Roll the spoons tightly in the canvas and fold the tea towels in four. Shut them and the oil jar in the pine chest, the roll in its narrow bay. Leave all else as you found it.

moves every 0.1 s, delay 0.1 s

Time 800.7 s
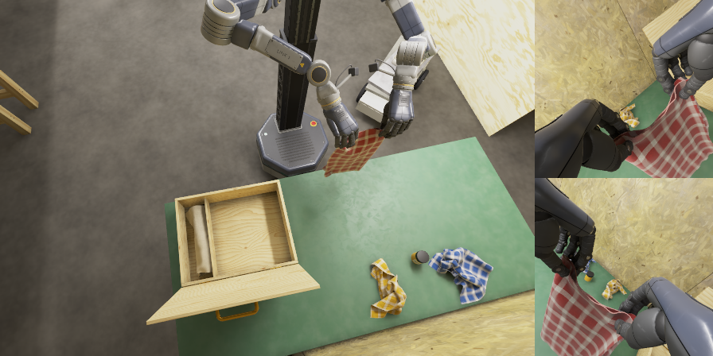C567 R566702366521597488548479415000t516543623i520558626m504557625r487550621l472552609e470635419 L596702374488597479501521598000t517456622i522442626m505443625r488448622l472447609e643699463

Re496519496
Re494526496
Re494527497
hold
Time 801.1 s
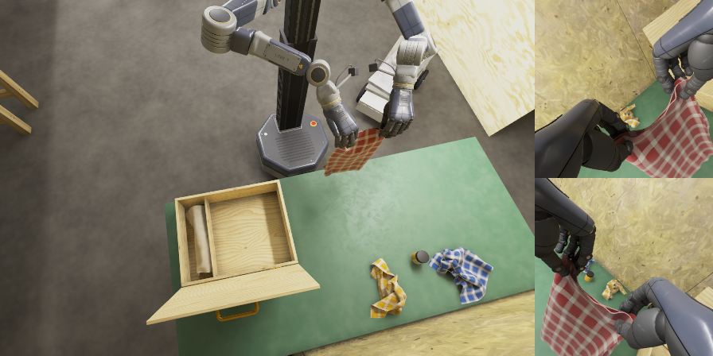C567 R566702366521597488548479415000t516543623i520558626m504557625r487550621l472552609e468642418 L596702374488597479501521598000t517456622i522442626m505443625r488448622l472447609e643699464

Re502506498
hold
hold
hold
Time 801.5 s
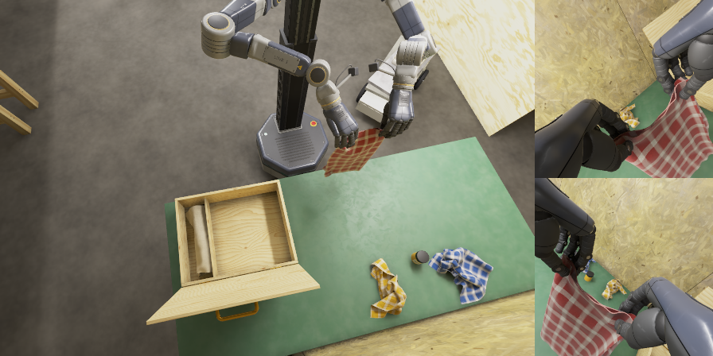C567 R566702366521597488548479415000t516543623i520558626m504557625r487550621l472552609e467646417 L596702374488597479501521598000t517456622i522442626m505443625r488448622l472447609e643699464

hold
B501498500
B504493500
B508485499
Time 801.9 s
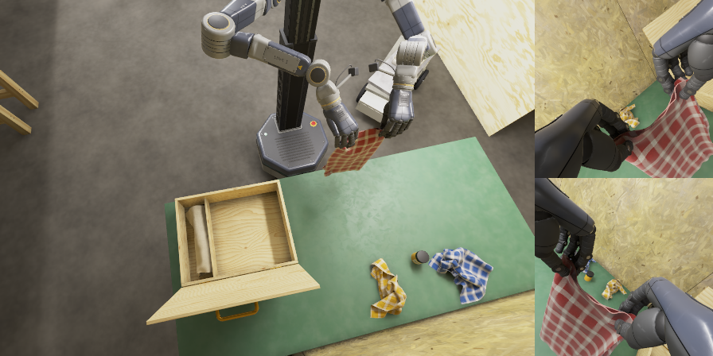C567 R565702366521597488548479415000t516543623i520558626m504557625r487550621l472552609e466646417 L596702374488597479501521598000t517456622i522442626m505443625r488448622l472447609e643699463

B512477498
B516470498
B520464498
B523458497
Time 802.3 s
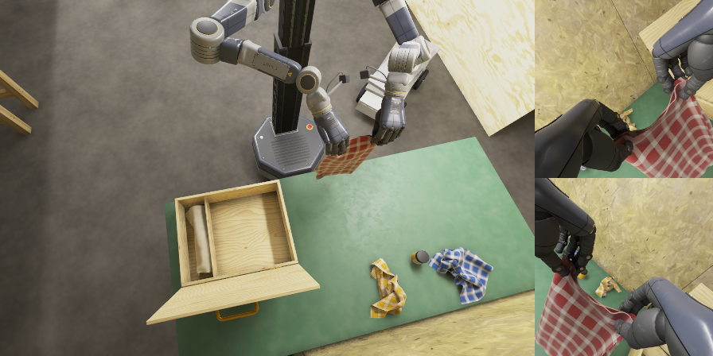C567 R554702355521597488548479415000t516543623i520558626m504557625r487550621l472552609e455646407 L584702363488597479501521598000t517456622i522442626m505443625r488448622l472447609e631699452

B525452497
B528448497
R499499502500500500500 B530445497
R498499501 B531442496
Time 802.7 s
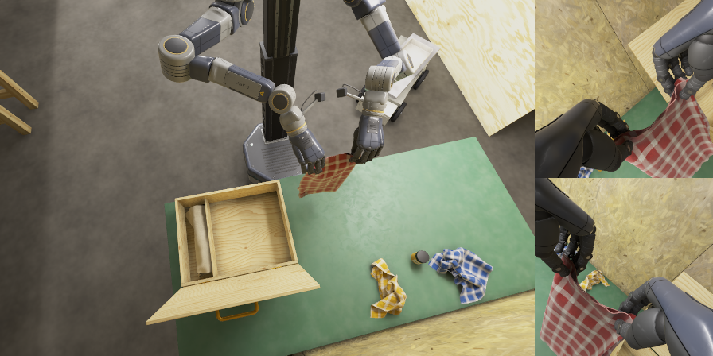C567 R534702338521597488547479414000t516543623i520558626m504557625r487550621l472552609e435646391 L564702346488597479502521598000t517456622i522442626m505443625r488448622l472447609e612699435

B532440496
B533438496
B533438497
B532439497
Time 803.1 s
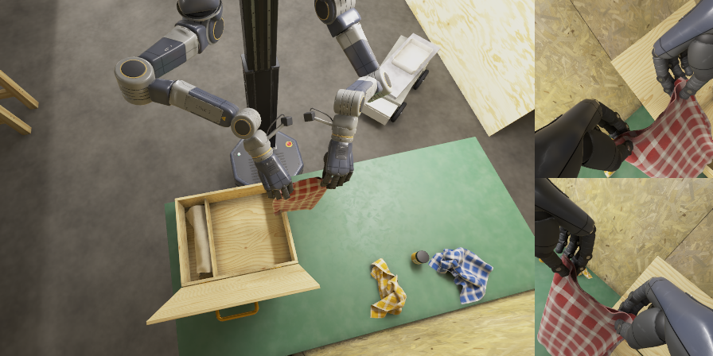C567 R509702318521597488546479414000t516543623i520558626m504557625r487550621l472552609e411646372 L539702325488597480503521598000t517456622i522442626m505443625r488448622l472447609e589699413

B532441496
L501499503 B530444496
B528448497
B526452497
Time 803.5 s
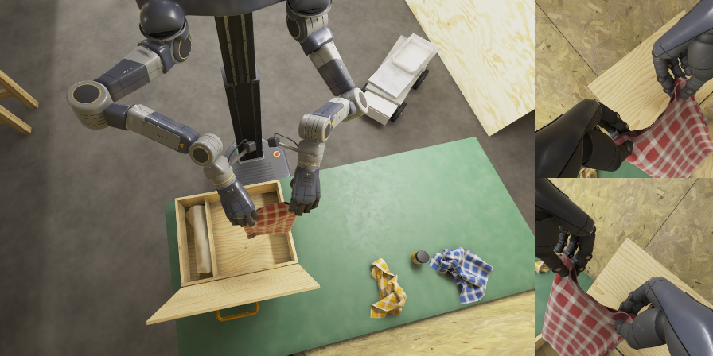C567 R488702301521597487545479413000t516543623i520558626m504557625r487550621l472552609e394646358 L519702308488597480504521598000t517456622i522442626m505443625r488448622l472447609e572699398

B524456497
B520462498
B516469498
B513476499
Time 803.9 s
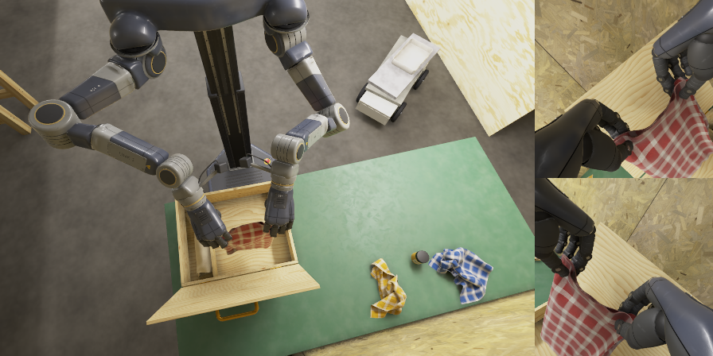C567 R469702286521597487544479413000t516543623i520558626m504557625r487550621l472552609e374646342 L500702293488597480505521598000t517456622i522442626m505443625r488448622l472447609e552699381

B510483499
B505490500
hold
hold
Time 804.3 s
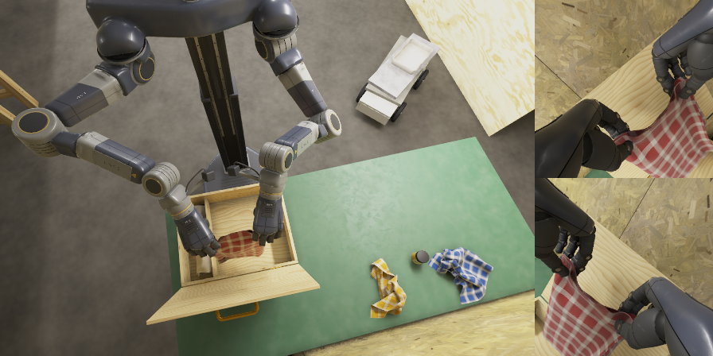C567 R465702283520597487544479413000t516543623i520558626m504557625r487550621l472552609e369646339 L496702289488597480505521598000t517456622i522442626m505443625r488448622l472447609e548699378

hold
hold
hold
hold
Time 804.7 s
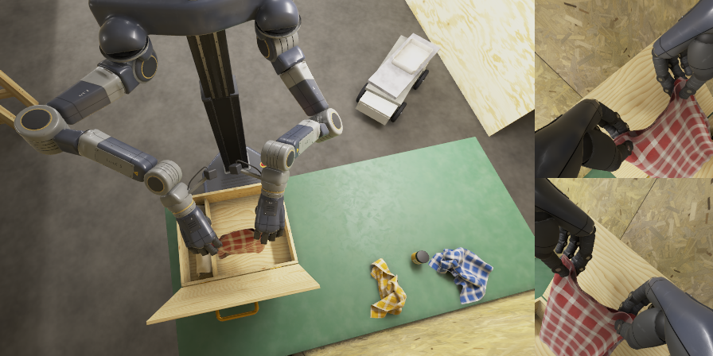C567 R466702284520597487544479413000t516543623i520558626m504557625r487550621l472552609e369646339 L497702290487597480505521598000t517456622i522442626m505443625r488448622l472447609e548699377

hold
hold
hold
hold
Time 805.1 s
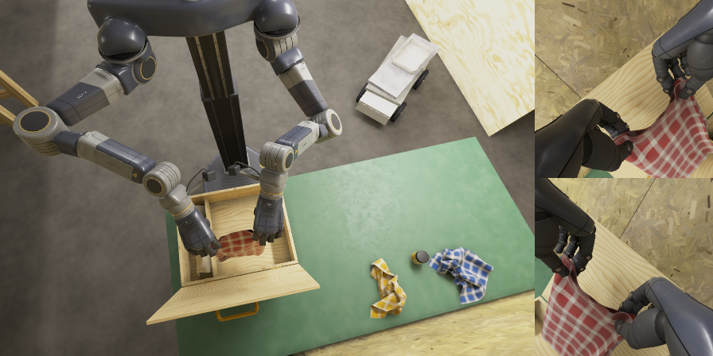C567 R466702283520597487544479413000t516543623i520558626m504557625r487550621l472552609e369646339 L496702290487597480505521598000t517456622i522442626m505443625r488448622l472447609e548699377

hold
hold
hold
hold
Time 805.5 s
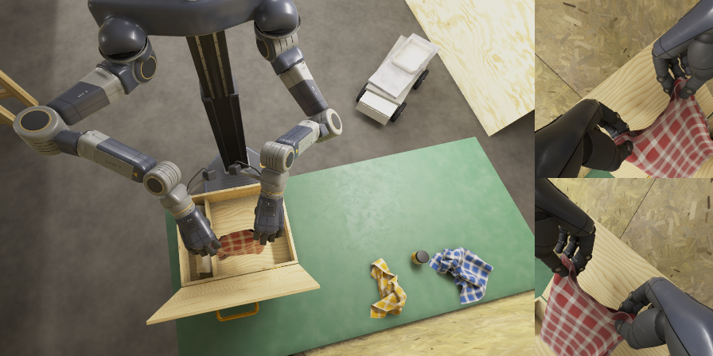C567 R466702283520597487544479413000t516543623i520558626m504557625r487550621l472552609e369646339 L497702290487597480505521598000t517456622i522442626m505443625r488448622l472447609e548699377

hold
hold
hold
hold
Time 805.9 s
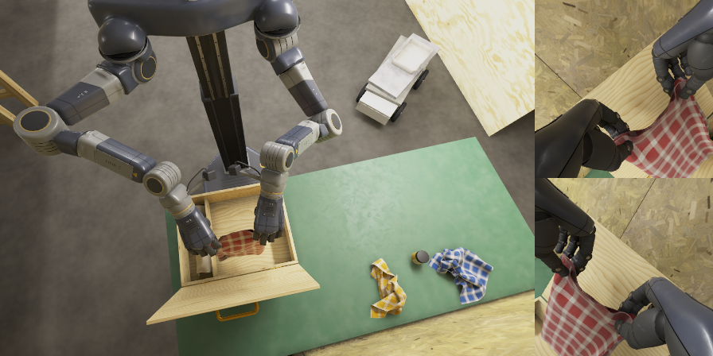C567 R466702283520597487544479413000t516543623i520558626m504557625r487550621l472552609e369646339 L497702290487597480505521598000t517456622i522442626m505443625r488448622l472447609e548699377

hold
R504500497499501500500 L505500496499501500500
R509500492498502500500 L510500490498502500500
R511500490497502499500 L513500488497502500500
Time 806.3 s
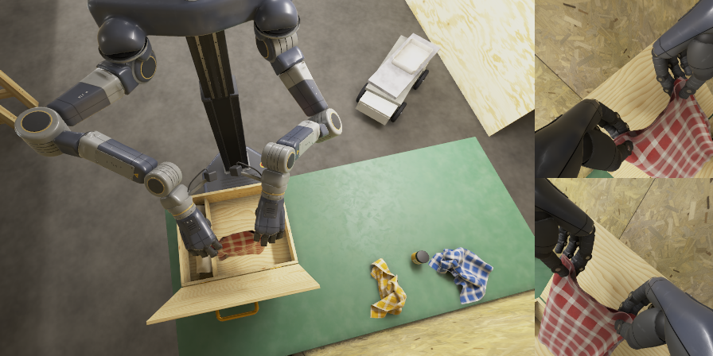C567 R467702281520597486543478413000t516543623i520558626m504557625r487550621l472552609e372647338 L498702287487597479507522597000t517456622i522442626m505443625r488448622l472447609e548699378

R510499491 L512500489497502500500
R507499496498501500500 L507499494
L502498499
R499499502
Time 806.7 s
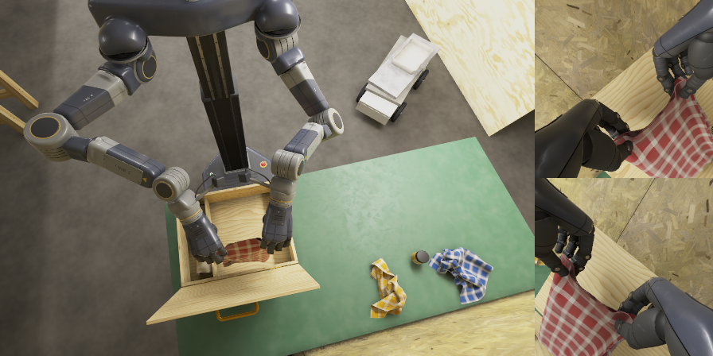C567 R471702278520596483542475412000t516543623i520558626m504557625r487550621l472552609e374648336 L502702284487596477508525597000t517456622i522442626m505443625r488448622l472447609e549699378

hold
hold
hold
hold
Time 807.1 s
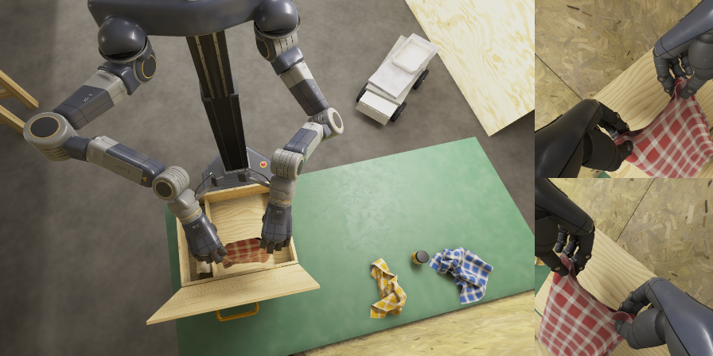C567 R470702278520596482542475412000t516543623i520558626m504557625r487550621l472552609e374648336 L501702284487596477508525597000t517456622i522442626m505443625r488448622l472447609e549699378

L500500501
R500499502 L500500501
hold
hold
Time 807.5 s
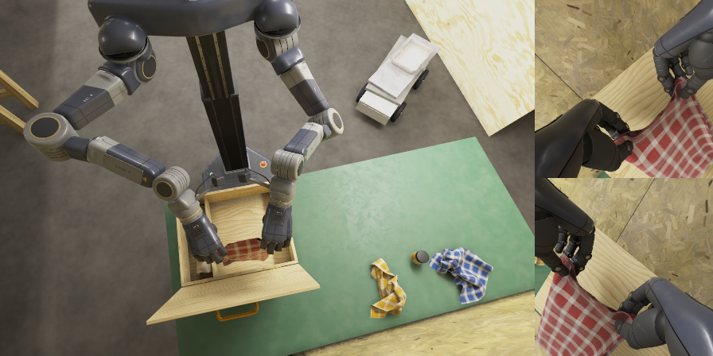C567 R470702278520596483542475412000t516543623i520558626m504557625r487550621l472552609e374648336 L502702284487596477508525597000t517456622i522442626m505443625r488448622l472447609e549699378

hold
hold
R500502501 L500502501
R500507501e502507499 L500507502e500507499
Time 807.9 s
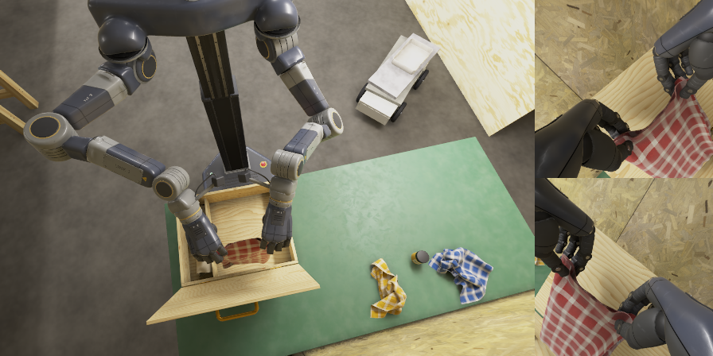C567 R470702278520596483542475412000t516543623i520558626m504557625r487550621l472552609e374648336 L502703284487596477508525597000t517456622i522442626m505443625r488448622l472447609e548699378

R500515502e501515500 L500515502e501515499
R500522502e501522499 L500522501e500521499
R500526501e501525499 L500526501e499523501
R500523501e501524499 L500523501e499522501
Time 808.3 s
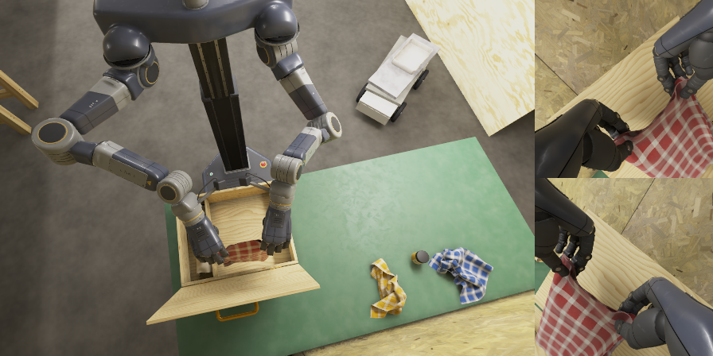C567 R470712278520596483542475413000t516543623i520558626m504557625r487550621l472552609e374657336 L502712284487596477508524597000t517456622i522442626m505443625r488448622l472447609e549707378

R500519501e501521499 L500519501e499520499
R499519502e501521500 L500519502e500519499
R499520502e501521500 L500519502e500520499
R500520502e501521499 L500519501e499520499
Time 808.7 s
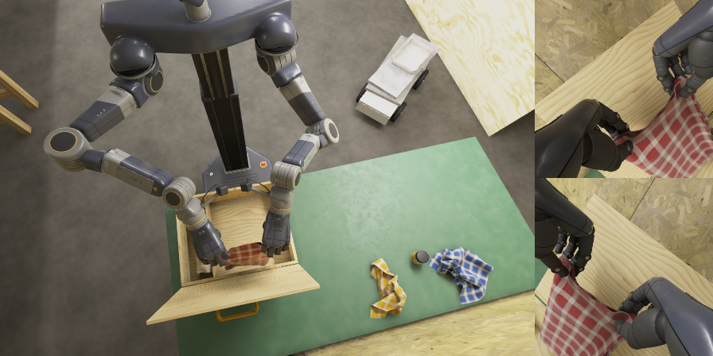C567 R470720278520596483542475412000t516543623i520558626m504557625r487550621l472552609e374664336 L502720284487596477508525597000t517456622i522442626m505443625r488448622l472447609e549714379

R500519501e501520499 L500518501e499519498
R500516501e501519500 L500517501e500518498
R500511501e501514500 L500511502e501514497
L500504502
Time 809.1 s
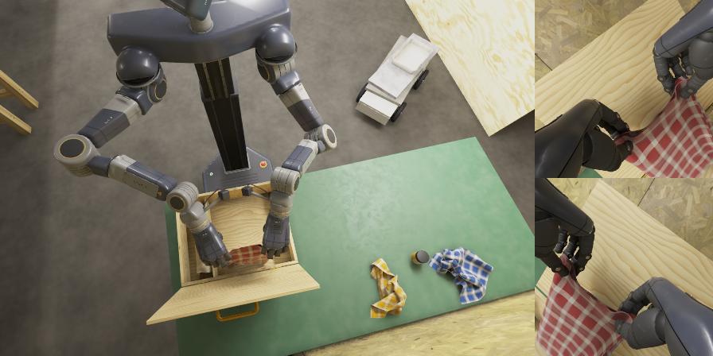C567 R470728278520596483542475412000t516543623i520558626m504557625r487550621l472552609e374672336 L502728284487596477508525597000t517456622i522442626m505443625r488448622l472447609e549723378

hold
hold
hold
hold
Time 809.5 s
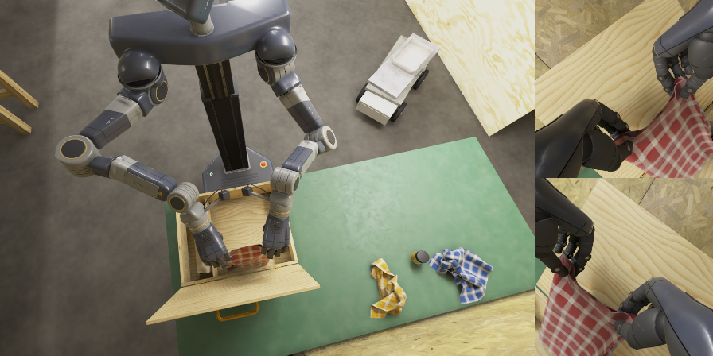C567 R470728278520596482542475412000t516543623i520558626m504557625r487550621l472552609e374674336 L502728284487596476508525597000t517456622i522442626m505443625r488448622l472447609e549725378

hold
hold
R499502506 L499502505
R498505510 L498504510
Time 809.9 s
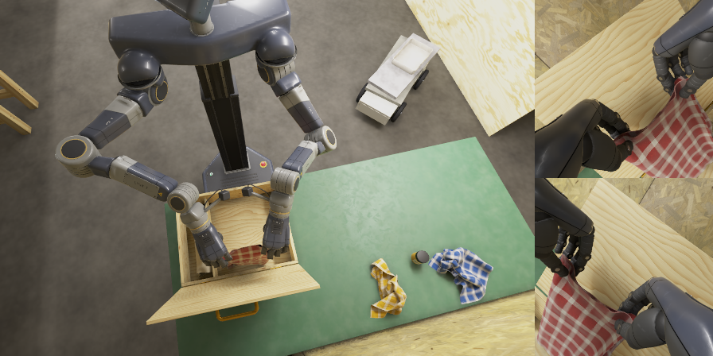C567 R470728278520596483542475412000t516543623i520558626m504557625r487550621l472552609e375674336 L502728284487596477508525597000t517456622i522442626m505443625r488448622l472447609e549725378

R497508515 L497507515
R496510518501500500500 L496510518
R495512520 L496511519501500501500
R496511520e493506503 L496511520
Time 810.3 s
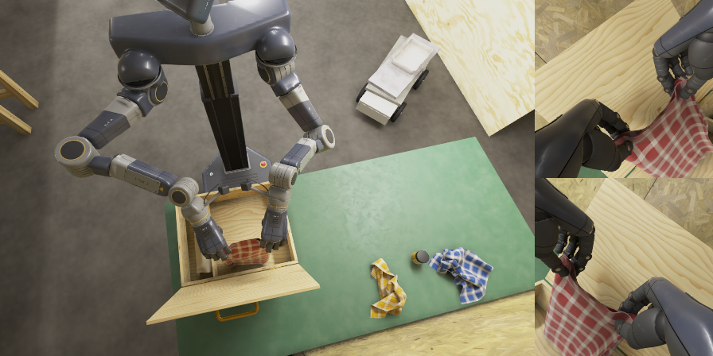C567 R469733286521596483542476412000t516543623i520558626m504557625r487550621l472552609e371677337 L500733291486596477508524597000t517456622i522442626m505443625r488448622l472447609e549730383

R496511520501500500500e493505503 L496510520501500500500
R496510519e496507502 L497510520
R497510520501500500500e495508502 L497510520501500500500
R497510520502500500500e496509502 L497511520502500500500
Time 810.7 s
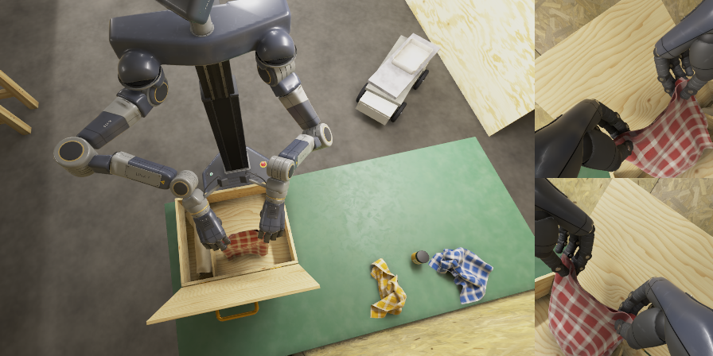C567 R467738294521597484542477412000t516543623i520558626m504557625r487550621l472552609e368680339 L498738299486597478508523597000t517456622i522442626m505443625r488448622l472447609e548736390

R496510520e496507502 L496510520
R496510520501499501500 L496510520501500500500
R497511520 L496510520501500500500
R497511520501500500500 L497511520502500500500
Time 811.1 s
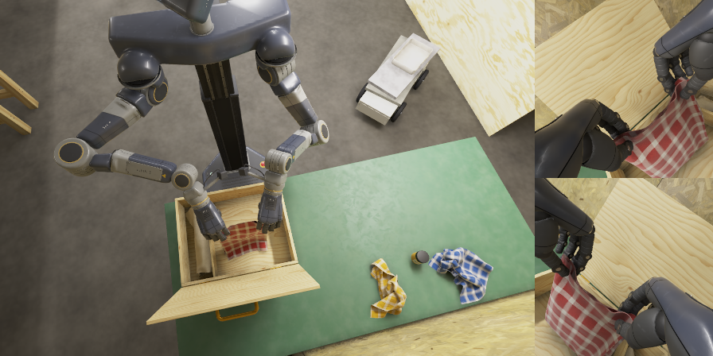C567 R466742301520597486542479412000t516543623i520558626m504557625r487550621l472552609e367682340 L497742307486597480508522597000t517456622i522442626m505443625r488448622l472447609e547739395

R497511520502500500500 L497511519e498510515
R496511520 L497511519
R497511519501500500500e498508502 L497512519502500500500
R497512519e498509502 L497512520
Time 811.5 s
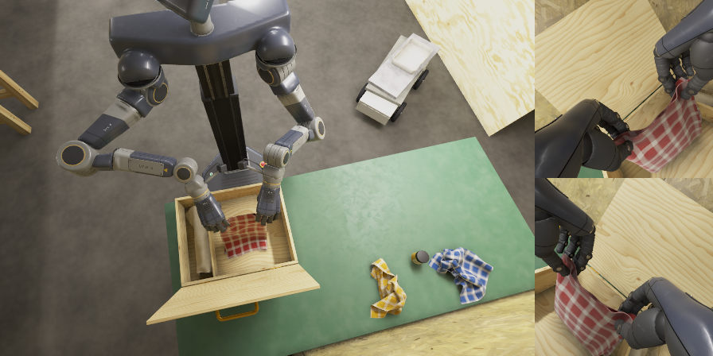C567 R464747310520597488542480411000t516543623i520558626m504557625r487550621l472552609e365688341 L495747316486597482508519598000t517456622i522442626m505443625r488448622l472447609e544746404

R497512519501500501500e498511502 L497512519
R497511520e498511502 L496511519501500501500
R497512519501500500500e497511503 L497512519
R496512519502500500500e497511504 L497513519502501500500
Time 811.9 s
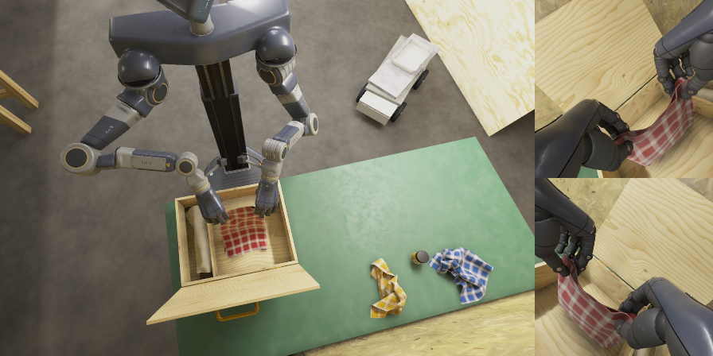C567 R463753318520597489542482411000t516543623i520558626m504557625r487550621l472552609e364693342 L494753324485597483507518598000t517456622i522442626m505443625r488448622l472447609e538751414

R496512519e499512504 L497513519
R497513518501500501500e500511502 L497513519502500500500
R497513518502500501500e501510502 L497513519
R497513518e500511503 L497513518502500500500e478506525
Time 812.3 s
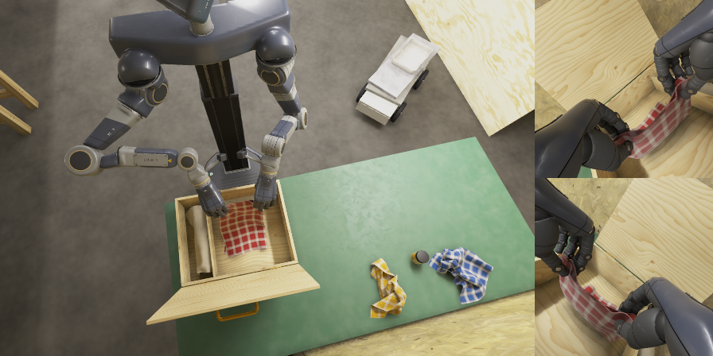C567 R461758326519598492542484411000t516543623i520558626m504557625r487550621l472552609e363698344 L492759332485598485508516598000t517456622i522442626m505443625r488448622l472447609e527756426

R497513518501500500500e499512504 L497512517e501499520
R497513518501500500500e499513505 L498513518
R498513518502500500500e500511504 L498514519502500500500
R498513518 L497514519
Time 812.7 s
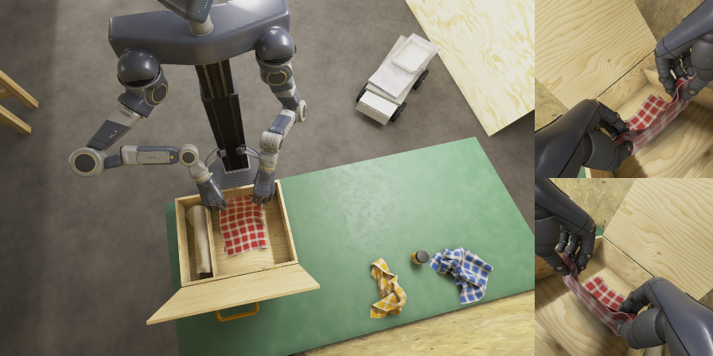C567 R460764334519598494542486410000t516543623i520558626m504557625r487550621l472552609e362704346 L491764339485598487508514599000t517456622i522442626m505443625r488448622l472447609e533754434

R498510514501500501500 L497511515502500501500
R498507510 L498507511
R499504506 L499504506e511494502
L500501503e507497500
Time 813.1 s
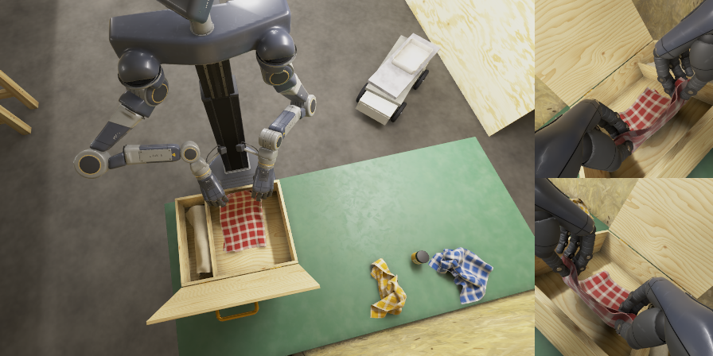C567 R459768338519598495542487410000t516543623i520558626m504557625r487550621l472552609e363707347 L490768343484598489507513599000t517456622i522442626m505443625r488448622l472447609e539751437

hold
hold
hold
hold
R500500497501500500500 L500501497
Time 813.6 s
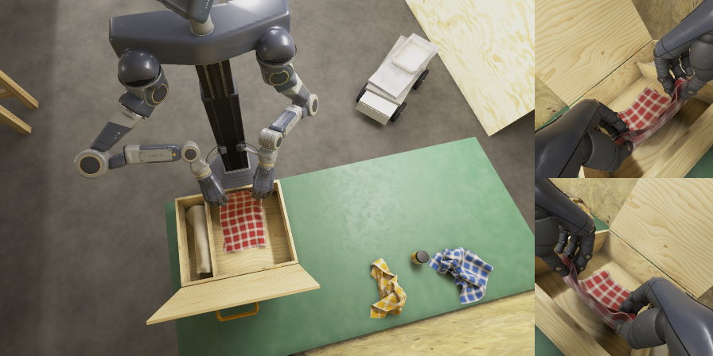C567 R459768338518598495542487410000t516543623i520558626m504557625r487550621l472552609e363707347 L490768344484598489508512599000t517456622i522442626m505443625r488448622l472447609e541750437

R500501492 L501502492501500500500
R501503487501500500500 L501503487
R501504483502501500500 L501503483502501500500
R501504482503501500500e503489494 L502504482503501500500
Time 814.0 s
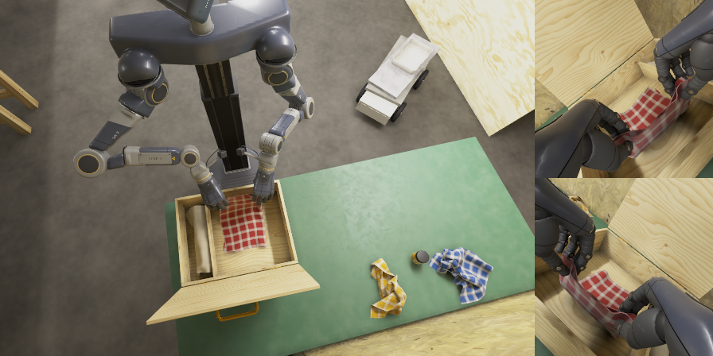C567 R460769333518598497542490410000t516543623i520558626m504557625r487550621l472552609e363705346 L491769338484598491508510599000t517456622i522442626m505443625r488448622l472447609e534753432

R502505482504500501500e504487492 L502506483504500500500
R502505482505500501500e505489493 L503507484504500500500
R502505482505500501500e505489493 L503506483505500501500
R503505482505500501500e507488492 L504505481505499501500
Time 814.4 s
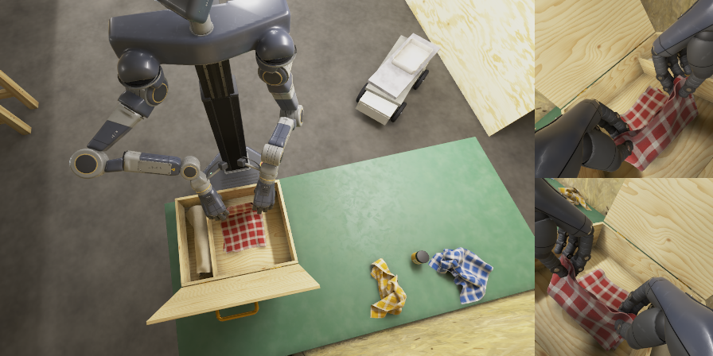C567 R460772325517598504542497409000t516543623i520558626m504556625r487550621l472552609e365700343 L492772331483599499509503600000t517456622i522442626m505443625r488448622l472447609e530755423

R504506482506500501500e509487491 L504505481506499501500
R503507482507500501500 L504506482506500501500
R502506482507500501500 L503506482506500502500
R502507483507500501500 L503507482507500502500
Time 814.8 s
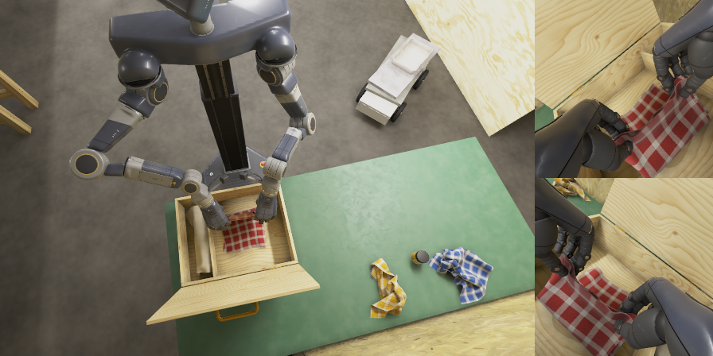C567 R462775318515598513542505409000t516543623i520558626m504556625r487550621l472552609e368696340 L493775323482598507508495600000t517456622i522442626m505443625r488448622l472447609e537751413

R503508484507500501500 L503507483507500501500
R502509484506500501500 L503509484506500501500
R502510484506500501500 L503510485506500501500
R503511486505500501500e517497492 L503511486505499501500
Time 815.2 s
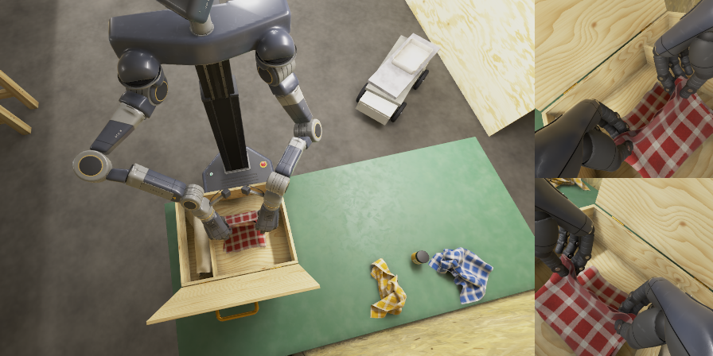C567 R463778310514596523542515411000t516543623i520558626m504556625r487550621l472552609e373692337 L494779316480596517509484598000t517456622i522442626m505443625r488448622l472447609e542746402

R503512486504500501500 L502511486504499501500
R502513487504500501500 L502512487504500501500
R502513488504500501500 L503514488503500500500
R502514489 L503515489502500500500
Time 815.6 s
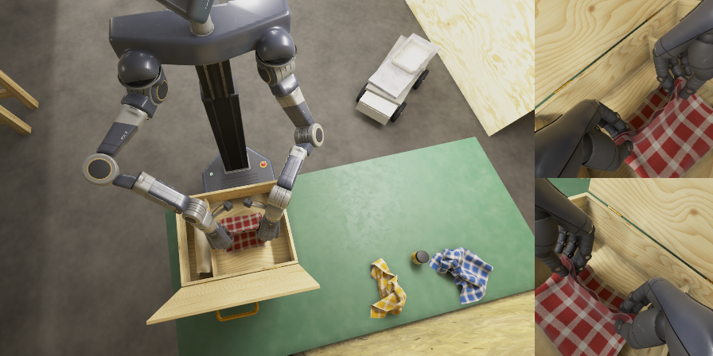C567 R464785303512594531542523412000t516543623i520558626m504556625r487550621l472552609e380694334 L495785309478594525508477597000t517456622i522442626m505443625r488448622l472447609e542742393

R501514491 L502514491
R501512493500500500500 L501511493
R501508495 L501508495
R500504499 L501504498
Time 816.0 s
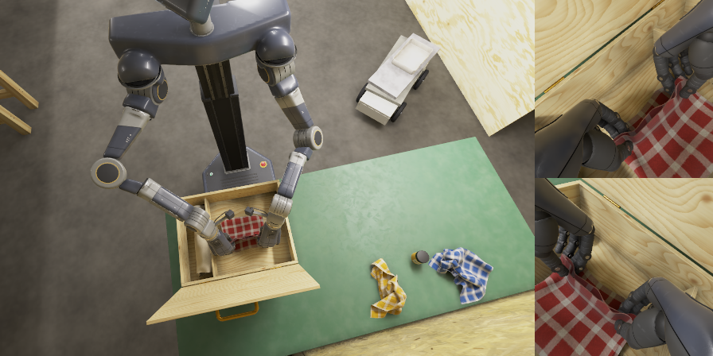C567 R465790300512594532542524412000t516543623i520558626m504556625r487550621l472552609e383698334 L496790305478594526509476597000t517456622i522442626m505443625r488448622l472447609e540741390

hold
hold
hold
hold
hold
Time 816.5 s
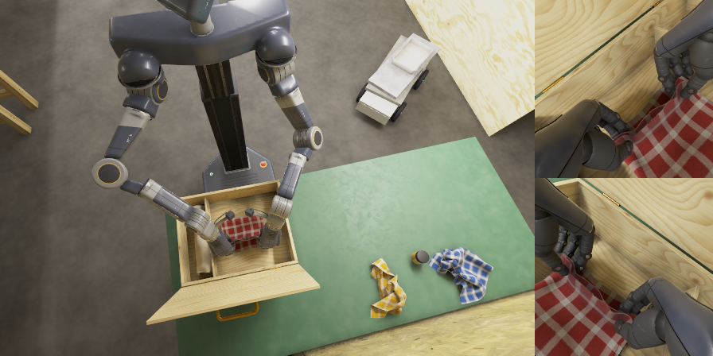C567 R465791300512594531542524412000t516543623i520558626m504556625r487550621l472552609e383698334 L496791305478594525508476597000t517456622i522442626m505443625r488448622l472447609e540741390

R500499500
hold
hold
hold
R500501500496500500500 L499501499495500499500
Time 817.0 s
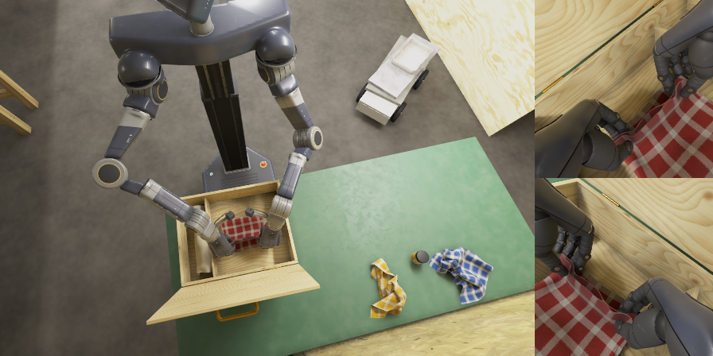C567 R465790299512594531542524412000t516543623i520558626m504556625r487550621l472552609e383698334 L496791305478594525508476597000t517456622i522442626m505443625r488448622l472447609e540741390

R501503498491500500500e502498499 L498503498491500498500
R502503498489500500500 L499504498490500497500
R502503499489500499500 L499503498490500497500
R501503500490500499500 L499503500490500497500
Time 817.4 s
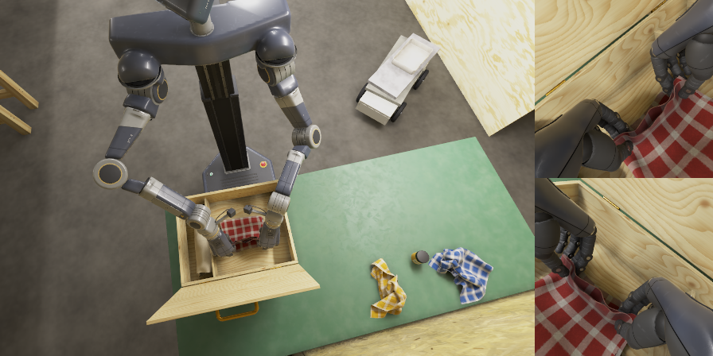C567 R465792298512597519542513410000t516543623i520558626m504556625r487550621l472552609e384698334 L496792303481597514508488599000t517456622i522442626m505443625r488448622l472447609e539743394

R501503502490500499500 L499502502490500497500e498507514
R500502503489500499500 L499502503490500497500
R500502504490500500500 L499502503490500497500
R500500502494500500500
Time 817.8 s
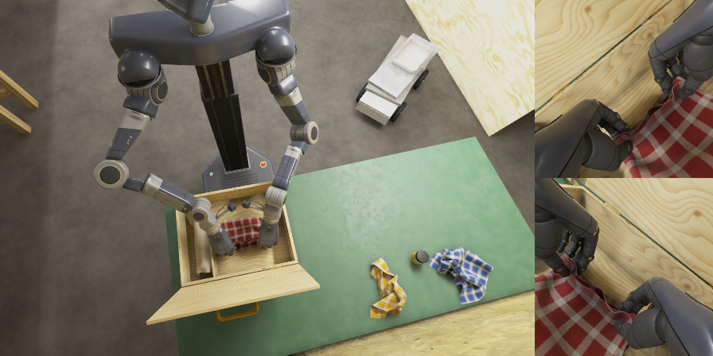C567 R466793298514599503542497409000t516543623i520558626m504557625r487550621l472552609e379708338 L496793303486599497508504600000t517456622i522442626m505443625r488448622l472447609e537748402

hold
R500500500499499500500
hold
R500500501500500500500
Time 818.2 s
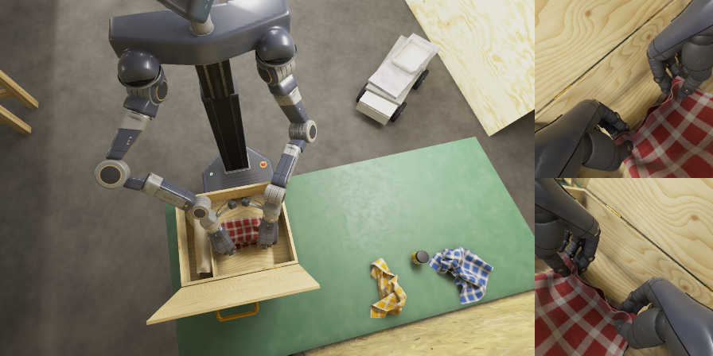C567 R466794297514599501542495410000t516543623i520558626m504557625r487550621l472552609e379709339 L496794303487599496508505600000t517456622i522442626m505443625r488448622l472447609e537749403

R500499502
hold
R500500501
hold
